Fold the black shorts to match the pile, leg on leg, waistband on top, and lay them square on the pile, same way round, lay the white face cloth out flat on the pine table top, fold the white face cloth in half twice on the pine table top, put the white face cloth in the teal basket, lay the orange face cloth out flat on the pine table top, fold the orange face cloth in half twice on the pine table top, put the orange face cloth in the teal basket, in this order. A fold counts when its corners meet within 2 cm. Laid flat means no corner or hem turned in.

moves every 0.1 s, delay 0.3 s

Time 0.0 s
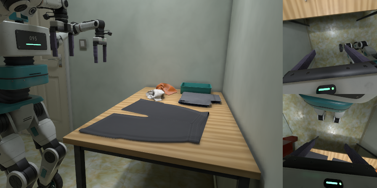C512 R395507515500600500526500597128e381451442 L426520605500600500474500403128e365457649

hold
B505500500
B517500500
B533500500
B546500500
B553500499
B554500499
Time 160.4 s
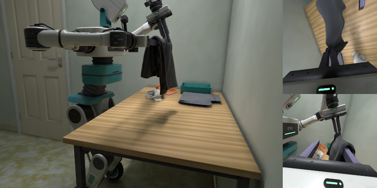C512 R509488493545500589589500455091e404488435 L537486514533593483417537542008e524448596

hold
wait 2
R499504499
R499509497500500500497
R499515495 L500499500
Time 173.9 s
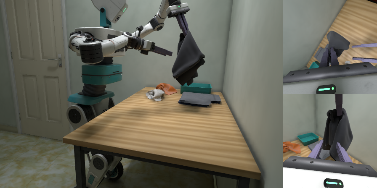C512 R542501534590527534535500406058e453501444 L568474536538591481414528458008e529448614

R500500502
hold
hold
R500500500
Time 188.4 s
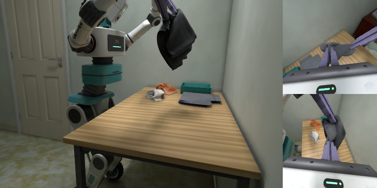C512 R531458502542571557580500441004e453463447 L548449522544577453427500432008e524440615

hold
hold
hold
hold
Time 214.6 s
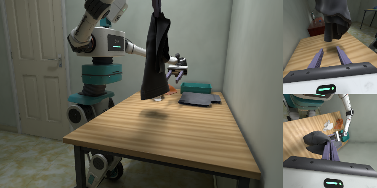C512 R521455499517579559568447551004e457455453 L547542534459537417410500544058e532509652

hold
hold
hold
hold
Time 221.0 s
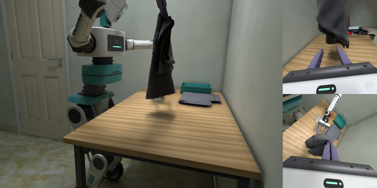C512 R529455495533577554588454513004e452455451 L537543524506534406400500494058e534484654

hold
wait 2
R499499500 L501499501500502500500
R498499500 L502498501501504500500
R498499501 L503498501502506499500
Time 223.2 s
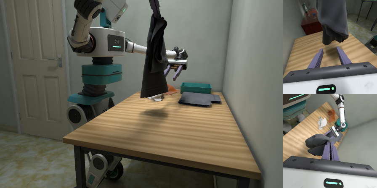C512 R520455501532578554587453516004e448456448 L542537526455551427415501553058e536502643

R491499508501499500500 L495497495503512497500
R491499509 L494498494503512497500
R491499509501499500500 L494498493503512496500
R491499509 L493497493503512496500
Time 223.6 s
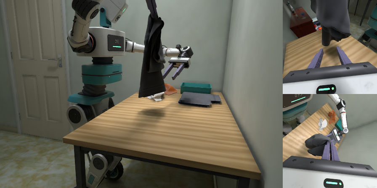C512 R517455504532577555586452517004e447456447 L540536525444556439427501568058e539499632

R490499509500499500500 L491497492503512497500
R490499510500498499500 L490498491502512497500
R490499511e494498498 L490498491502512497500
R491500510501499500500 L491498492503510497500
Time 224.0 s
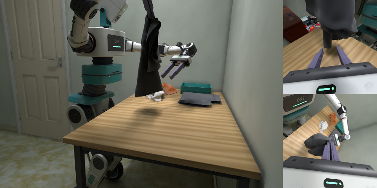C512 R513455508531577556586452518004e445457446 L537535522437561452441502580058e540496620

R492499508 L492498493503509498500
R495499506 L494499495502507498500
R496499504 L496499496501504498500
L498499498500502499500
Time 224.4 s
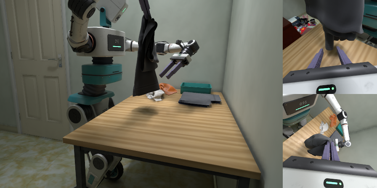C512 R509455513531577556585452519004e444456445 L533534518433566466455500589058e539493606

hold
hold
hold
hold
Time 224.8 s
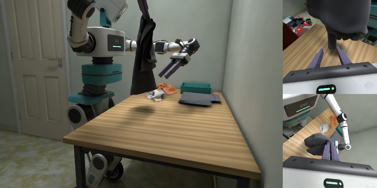C512 R508455514531577556585452519004e443456445 L532533517432567471460500592058e537491600

hold
hold
hold
hold
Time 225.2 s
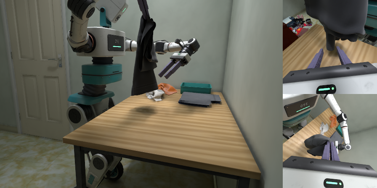C512 R508455514531577557585452519004e443456445 L532533517432567471460500592058e537491600

hold
hold
hold
hold
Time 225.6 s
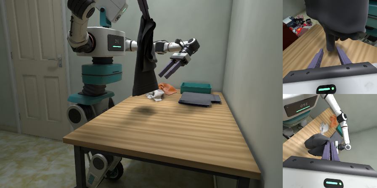C512 R508455514531577557585452519004e443456445 L532533517432567471460500592058e537491600

hold
hold
hold
hold
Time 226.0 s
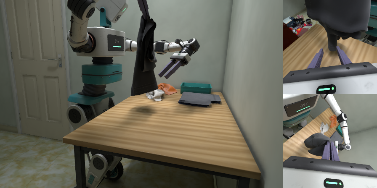C512 R508455514531577557585452519004e443456445 L532533517432567471460500592058e537491600

hold
hold
hold
hold
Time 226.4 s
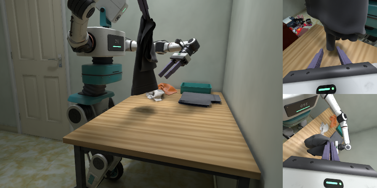C512 R508455514531577557585452519004e443456445 L532533517432567471460500592058e537491600

hold
hold
hold
hold
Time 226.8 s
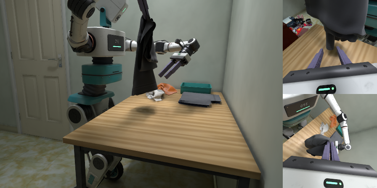C512 R508455514531577557585452519004e443456445 L532533517432567471460500592058e537491600

hold
hold
hold
hold
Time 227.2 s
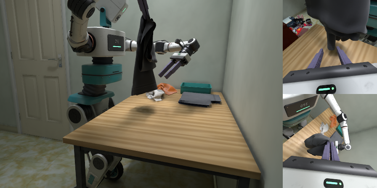C512 R508455514531577557585452519004e443456445 L532533517432567471460500592058e537491600

hold
hold
hold
hold
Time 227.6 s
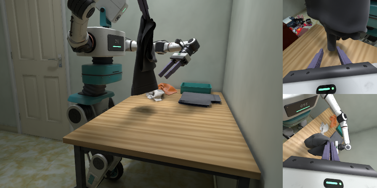C512 R508455514531577557585452519004e443456445 L532533517432567471460500592058e537491600

hold
hold
hold
hold
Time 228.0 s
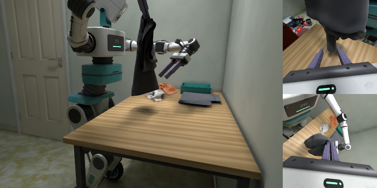C512 R508455514531577557585452519004e443456445 L532533517432567471460500592058e537491600

hold
hold
hold
hold
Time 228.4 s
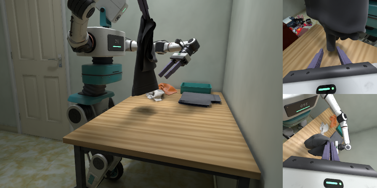C512 R508455514531577557585452519004e443456445 L532533517432567471460500592058e537491600

hold
hold
hold
hold
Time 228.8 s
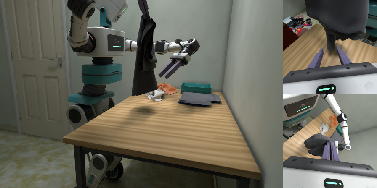C512 R508455514531577557585452519004e443456445 L532533517432567471460500592058e537491600

hold
hold
hold
hold
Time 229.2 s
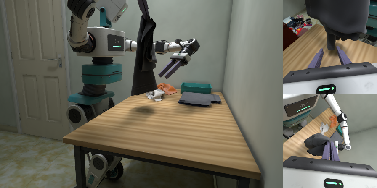C512 R508455514531577557585452519004e443456445 L532533517432567471460500592058e537491600

hold
hold
hold
hold
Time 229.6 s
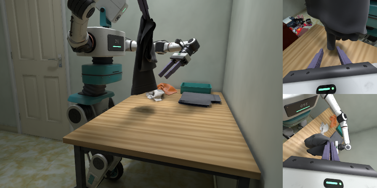C512 R508455514531577557585452519004e443456445 L532533517432567471460500592058e537491600

hold
hold
hold
hold
hold
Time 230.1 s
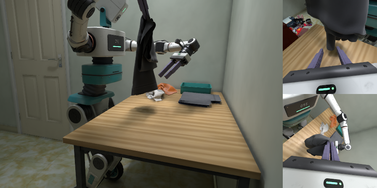C512 R508455514531577557585452519004e443456445 L532533517432567471460500592058e537491600

hold
hold
hold
hold
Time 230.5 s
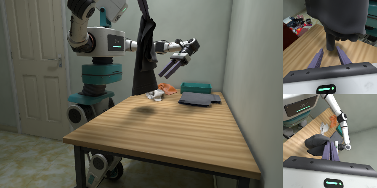C512 R508455514531577557585452519004e443456445 L532533517432567471460500592058e537491600

hold
hold
hold
hold
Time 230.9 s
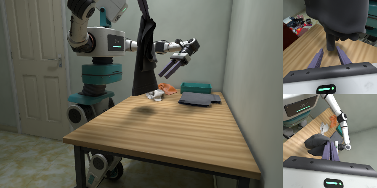C512 R508455514531577557585452519004e443456445 L532533517432567471460500592058e537491600

hold
hold
hold
hold
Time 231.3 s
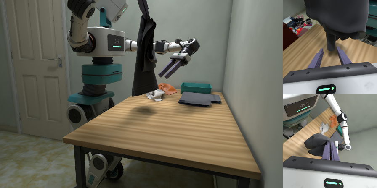C512 R508455514531577557585452519004e443456445 L532533517432567471460500592058e537491600

hold
hold
hold
hold
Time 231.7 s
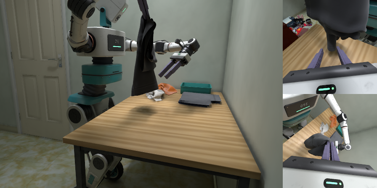C512 R508455514531577557585452519004e443456445 L532533517432567471460500592058e537491600

hold
hold
hold
hold
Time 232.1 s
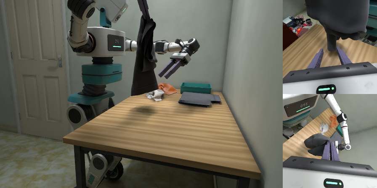C512 R508455514531577557585452519004e443456445 L532533517432567471460500592058e537491600

hold
hold
hold
hold
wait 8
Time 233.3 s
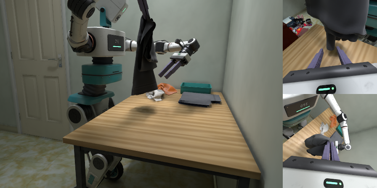C512 R508455514531577557585452519004e443456445 L532533517432567471460500592058e537491600

hold
hold
hold
hold
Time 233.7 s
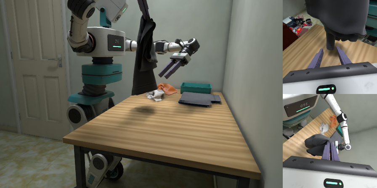C512 R508455514531577557585452519004e443456445 L532533517432567471460500592058e537491600

hold
hold
hold
hold
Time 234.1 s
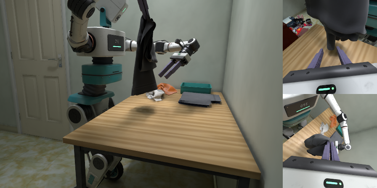C512 R508455514531577557585452519004e443456445 L532533517432567471460500592058e537491600

hold
hold
hold
hold
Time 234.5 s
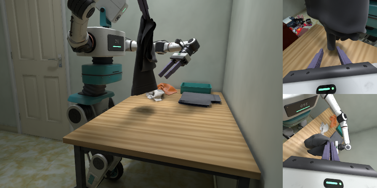C512 R508455514531577557585452519004e443456445 L532533517432567471460500592058e537491600

hold
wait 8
R500499500500499500500
R499499500500498500500
R499500500501497499500 L500500501500501500500
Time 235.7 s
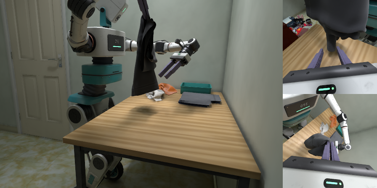C512 R508455514531577557585452519004e443456445 L532533517432567471460500592058e537491600

R499500499501496499500 L499500501500502501503
R499499498500495500500 L499500501500503501500
R499499498500494500500 L499500501500503500504
R499500499501494499500 L500500501500502500500
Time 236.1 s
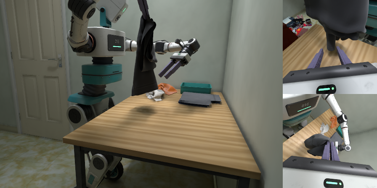C512 R507455514529576558584451522004e443456445 L532533517432567471461500592058e537491600

R498500499501494499500 L499500501500502500500
R498499498500494500500 L499500501500503500500
R498499499500494500500 L499500502500503501503
R499499499501494500500 L499500502500503501500
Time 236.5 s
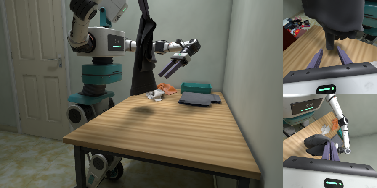C512 R507455513525576561582450529004e445457445 L531533518430566474465500594062e536491598

R499499498501494499500 L499500501500503500500
R498499498500494499500 L499500501500503500500
R498500498500494500500 L500500501500502500503
R499499499501494500500 L500500502500502500500
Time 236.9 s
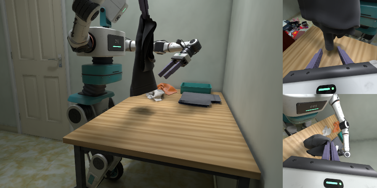C512 R506455513519575563579450536004e447458446 L531533518428566477469500595065e536491595

R499499499501493499500 L499500502500503500500
R498500498500494499500 L499500501500503501500
R498500498500494500500 L499499501500503501503
R498499499500494500500 L499499501500502500500
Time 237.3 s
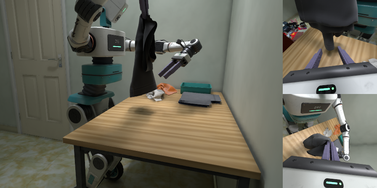C512 R506455512514575565574449543004e449459447 L531533519427566479473500596068e535491593

R499499499501494500500 L499500501499502500500
R498499498501494500500 L499500502500503500500
R499500498500494499500 L499500501500503500503
R499500498500494499500 L499500501500503500500
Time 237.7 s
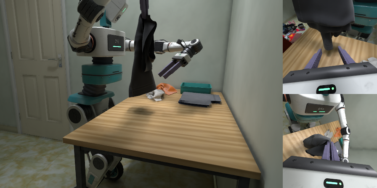C512 R505455511508575566570449550004e451459448 L530533519426565482476500597071e534491590

R499499499501494500500 L499500502500503501500
R499499499501494500500
R498500499500495500500 L500500500500502500500
R499499500500497500500
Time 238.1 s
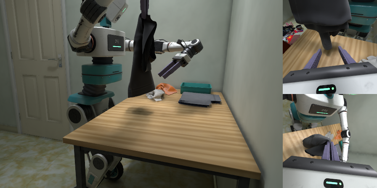C512 R505455510503574567564448556004e454459449 L530533520425565485481500598074e532491588

R499499499500498500500 L499500501500501500500
L500500501
hold
hold
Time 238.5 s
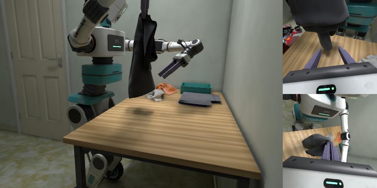C512 R504455510498574567561447560004e456460450 L530533520425564487483500599074e531490585

hold
hold
hold
hold
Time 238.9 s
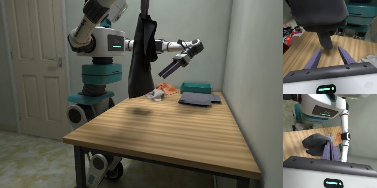C512 R504455510498574567560448560004e456460450 L530533520424564487483500599074e531490585

hold
hold
hold
hold
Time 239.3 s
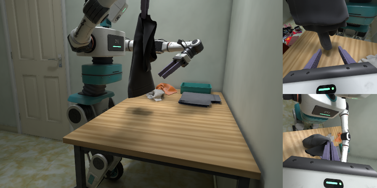C512 R504455510498574567560448560004e456459450 L530533520424564487483500599074e531490585

hold
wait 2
L499500498500501499503
L497500495500502498505
L495501491500503497500
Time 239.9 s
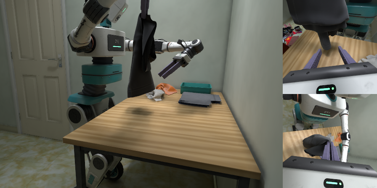C512 R504455510498574567560448560004e456459450 L530533520424564487483500599074e531490585

L493501488500504496510
L490502486501505495500
L488504485501505494504
L486507486501506494500
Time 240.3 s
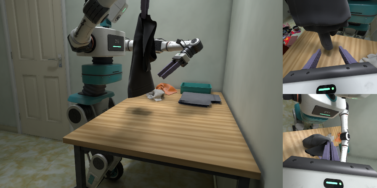C512 R504455510498574567560448560004e456459450 L528533517426567490487501599084e529489582

L486509489501506494500
L485511493500504496500
L485514496e512504515
Re498498500 L485515499e513506516
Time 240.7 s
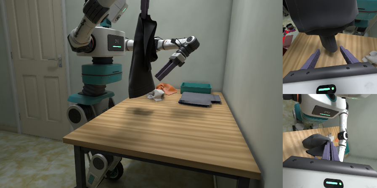C512 R504455510498574567560448560004e456459450 L523536511432573497495500600088e523488573

L486515500500499501497
L488514500
L490513501
L493510501
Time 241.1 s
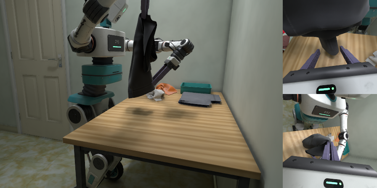C512 R504455510498574567560448560004e456459450 L516542510433575499498500600088e526489577

L495507501
hold
hold
hold
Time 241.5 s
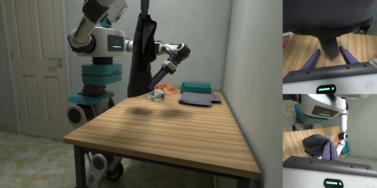C512 R504455510498574567560448560004e455459450 L512547510433574498497500600085e528493581

L500500500500500500475
hold
hold
hold
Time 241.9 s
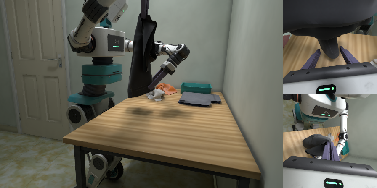C512 R504455510498574567560448560004e455459450 L512547510433574498497500600085e528494581

hold
hold
hold
hold
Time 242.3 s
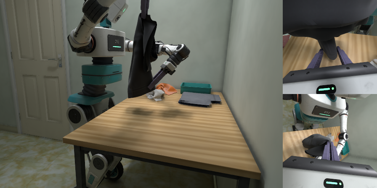C512 R504455510498574567560448560004e455459450 L512547510433574498497500600060e528494581

hold
hold
hold
hold
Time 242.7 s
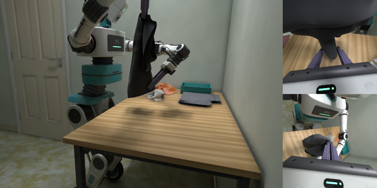C512 R504455510498574567560448560004e455459450 L512547510433574498497500600060e528494581

hold
hold
hold
hold
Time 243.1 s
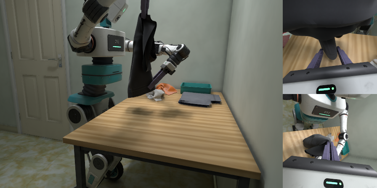C512 R504455510498574567560448560004e455459450 L512547510433574498497500600060e528494581

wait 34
L500500500500500500490
L500500500500500500490
L499500500500500500490
hold
L500500500500500500490
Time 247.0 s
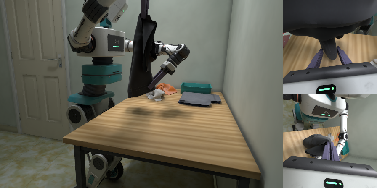C512 R504455510498574567560448560004e455459450 L512547510433574498497500600060e528494581

L501500500500500500490
hold
hold
L499499500500500500497
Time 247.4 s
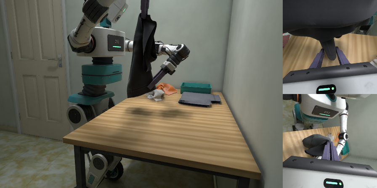C512 R504455510498574567560448560004e455459450 L512547510433574498497500600050e528494581

hold
L500500500500500500490
L501500501500500500490
L500500501500500500490
